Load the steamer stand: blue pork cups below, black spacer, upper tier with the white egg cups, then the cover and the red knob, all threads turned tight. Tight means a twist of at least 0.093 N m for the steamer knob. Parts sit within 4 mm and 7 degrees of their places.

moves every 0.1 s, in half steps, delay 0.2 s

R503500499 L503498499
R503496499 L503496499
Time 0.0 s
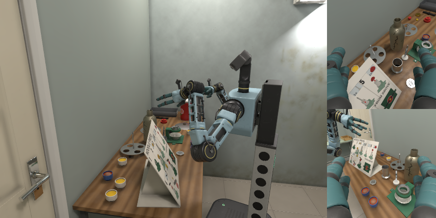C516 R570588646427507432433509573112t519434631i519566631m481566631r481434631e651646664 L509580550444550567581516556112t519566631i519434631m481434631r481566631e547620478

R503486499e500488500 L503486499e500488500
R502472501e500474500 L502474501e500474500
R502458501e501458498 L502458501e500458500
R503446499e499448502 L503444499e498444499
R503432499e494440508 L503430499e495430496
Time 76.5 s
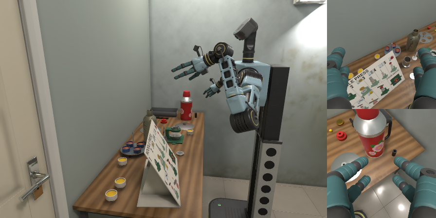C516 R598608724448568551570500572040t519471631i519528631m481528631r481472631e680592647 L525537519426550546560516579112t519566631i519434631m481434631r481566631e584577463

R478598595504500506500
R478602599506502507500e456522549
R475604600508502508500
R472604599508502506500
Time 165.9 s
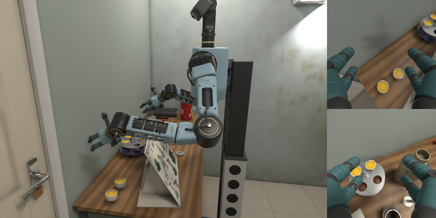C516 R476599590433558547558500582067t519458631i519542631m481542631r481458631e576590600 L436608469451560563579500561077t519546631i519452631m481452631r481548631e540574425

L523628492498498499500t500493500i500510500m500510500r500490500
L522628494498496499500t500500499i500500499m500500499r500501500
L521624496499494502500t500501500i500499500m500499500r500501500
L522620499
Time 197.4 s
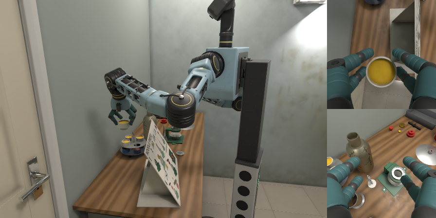C516 R520599608452558566581500559067t519458631i519542631m481542631r481458631e618590586 L460584487500591542600501498028t519524629i519480629m481468631r481532631e519555420

hold
hold
hold
hold
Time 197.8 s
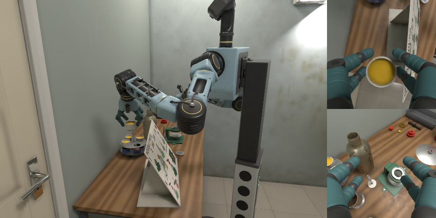C516 R520599608452558566581500559067t519458631i519542631m481542631r481458631e618590586 L464584486498591542600500503028t519524629i519480629m481468631r481532631e524558420

hold
hold
L504498502
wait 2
L504498502 B502498497
B507492488
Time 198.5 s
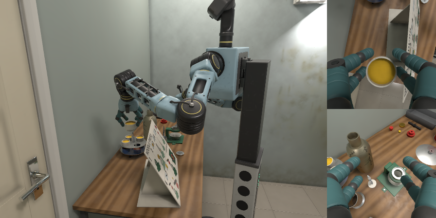C516 R520599608452558566581500559067t519458631i519542631m481542631r481458631e618590586 L464585486499591542600500503028t519524629i519480629m481468631r481532631e524558420

B515483474
B523474460
B530466448
B536459438
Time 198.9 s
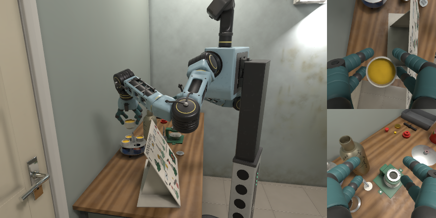C516 R524598619456557569584500554067t519458631i519542631m481542631r481458631e621590592 L461584500501590543600500496028t519524629i519480629m481468631r481532631e516557432

B540453430
B542449424
L504498500 B543446420
B544446420
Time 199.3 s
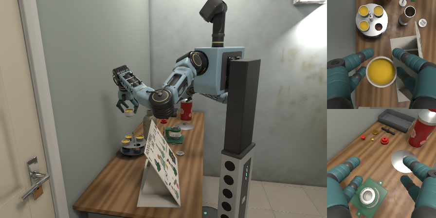C516 R540599655470558576593500537067t519458631i519542631m481542631r481458631e630590608 L456585550509591541597500477028t519524629i519480629m481468631r481532631e496557471

B543448422
B540451427
B536456434
B532463445
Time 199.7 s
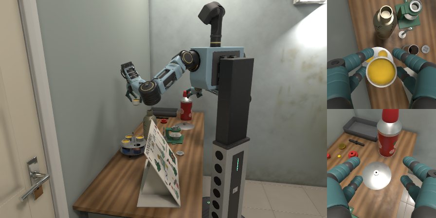C516 R568599690488558581599500515067t519458631i519542631m481542631r481458631e645590624 L462585607518591538590500456028t519524629i519480629m481468631r481532631e484558519

B525472456
B518480469
B510489482
hold
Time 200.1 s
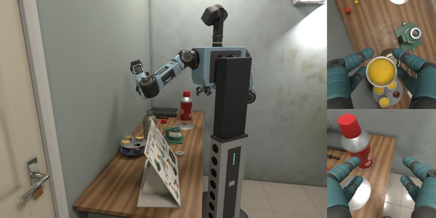C516 R588599707498558581600500502067t519458631i519542631m481542631r481458631e655590632 L473584639523591535583500445028t519524629i519480629m481468631r481532631e483558549

hold
hold
hold
hold
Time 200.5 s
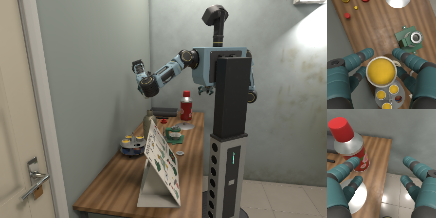C516 R589598707499558582600500501067t519458631i519542631m481542631r481458631e656590632 L473585640523591535583500444028t519524629i519480629m481468631r481532631e482558552

hold
hold
hold
hold
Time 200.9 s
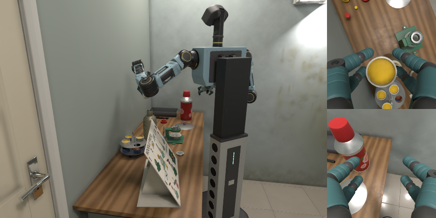C516 R589599708499558582600500501067t519458631i519542631m481542631r481458631e656590632 L473585641523591535583500444028t519524629i519480629m481468631r481532631e482558552

hold
hold
hold
L514506486500510500500
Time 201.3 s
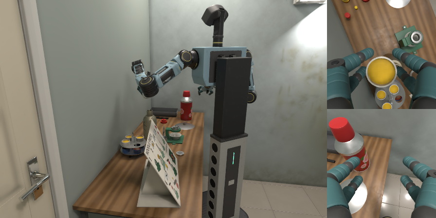C516 R589599708499558582600500501067t519458631i519542631m481542631r481458631e656590632 L473585641523591535583500444028t519524629i519480629m481468631r481532631e482558552

L523514471500520500500
L533524453500534500500
L537526442500542500500
L534526440500548500500
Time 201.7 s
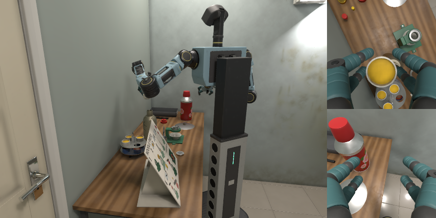C516 R589599708499558582600500501067t519458631i519542631m481542631r481458631e656590632 L475587637526591533578500437028t519524629i519480629m481468631r481532631e485559550

L529522445500552500500
L519520454500552500500
L513516460498552499500
L505516461498552499500e486468488
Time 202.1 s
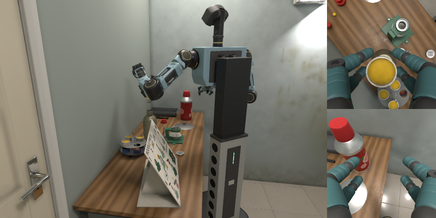C516 R589599708499558582600500501067t519458631i519542631m481542631r481458631e656590632 L480591628534591525558501418028t519524629i519480629m481468631r481532631e489560546

L501514461497552501500e479458487
L498516458499552502500e483462489
L496518457499552502500
L496524453500552500500
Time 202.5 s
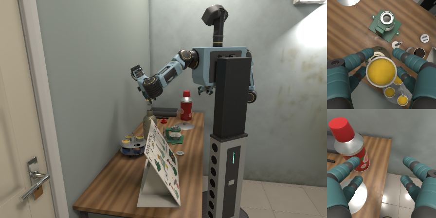C516 R589599708499558582600500501067t519458631i519542631m481542631r481458631e656590632 L480594622540591514532500405028t519524629i519480629m481468631r481532631e487555544

L495528450500552500500
L493534445500552500500
L490538442500552500500
L489542439497552501500
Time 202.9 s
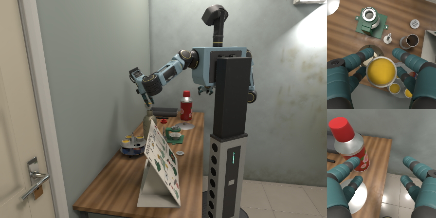C516 R589599708499558582600500501067t519458631i519542631m481542631r481458631e656590632 L479598614542591502503501400028t519524629i519480629m481468631r481532631e487554543

L488546436497554501500
L485550433499554502500
L481554431499552502500
L477558430500552500500
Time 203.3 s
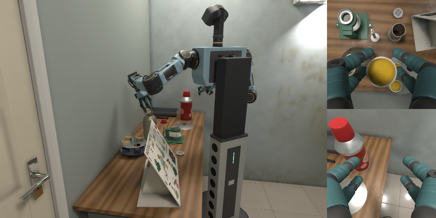C516 R589599708499558582600500501067t519458631i519542631m481542631r481458631e656590632 L477605605541591491478500403028t519524629i519480629m481468631r481532631e488553541

L476562429499552502500
L473564430499552502500
L470566431499552502500
L468568430499554502500
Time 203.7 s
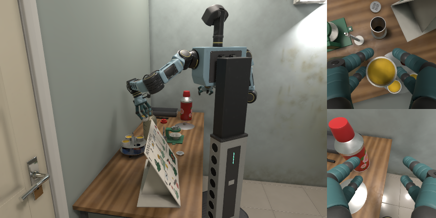C516 R589599708499558582600500501067t519458631i519542631m481542631r481458631e656590632 L472616592536591478448501415028t519524629i519480629m481468631r481532631e489550539

L466568431499554502500e503500497
L463570433499552502500e507510499
L464568437499548502500e515522500
L469560446499542502500e511518500
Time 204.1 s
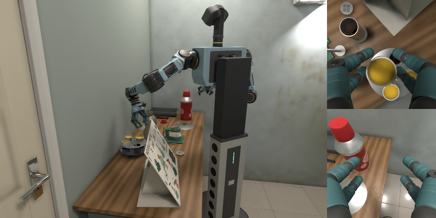C516 R589599708499558582600500501067t519458631i519542631m481542631r481458631e656590632 L466627580528591469425501434028t519524629i519480629m481468631r481532631e489549538

L475548457499536502500e506510500
L486530472
L493514486
hold
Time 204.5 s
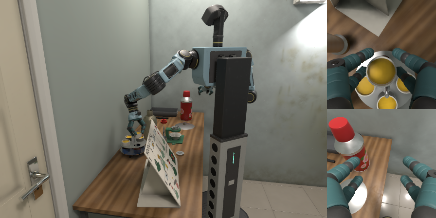C516 R589599708499558582600500501067t519458631i519542631m481542631r481458631e656590632 L461636572521590463413500451028t519524629i519480629m481468631r481532631e491552538

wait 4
L501498503
hold
hold
hold
